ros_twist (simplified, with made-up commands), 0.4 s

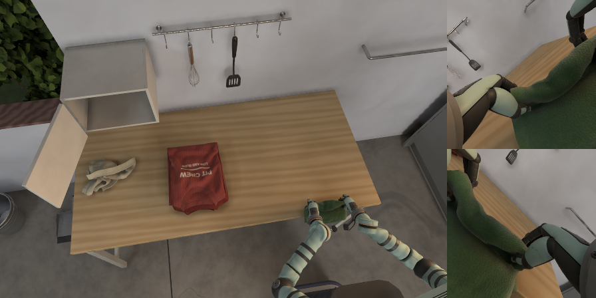R 543 -72 845, 35 7 -93, 94 1 35, 7, tips 14 28 105, 17 47 105, 2 47 104. L 544 80 844, 35 -15 -92, -93 -1 -36, 5, tips 14 -31 104, 17 -48 104, 3 -49 104. Base. Camera 154 579 2335, 46 -7 -89, -14 -99 0

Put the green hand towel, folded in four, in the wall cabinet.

right_twist: {linear: {x: 0.095, y: 0.001, z: -0.007}, angular: {x: 0.00, y: 0.22, z: 0.00}}
right_gripper: {position: 0.000}
right_thumb: {thumb_x: 0.000, thumb_y: 0.000, thumb_z: 0.000}
right_index: {index_x: 0.000, index_y: -0.002, index_z: 0.000}
right_middle: {middle_x: 0.000, middle_y: 0.000, middle_z: 0.000}
left_twist: {linear: {x: 0.096, y: 0.002, z: -0.006}, angular: {x: -0.01, y: 0.22, z: 0.00}}
left_gripper: {position: 0.000}
left_thumb: {thumb_x: 0.000, thumb_y: 0.000, thumb_z: 0.000}
left_index: {index_x: 0.000, index_y: 0.000, index_z: 0.000}
left_middle: {middle_x: 0.000, middle_y: 0.000, middle_z: 0.000}
cmd_vel: {linear: {x: 0.000, y: 0.000}, angular: {z: 0.000}}
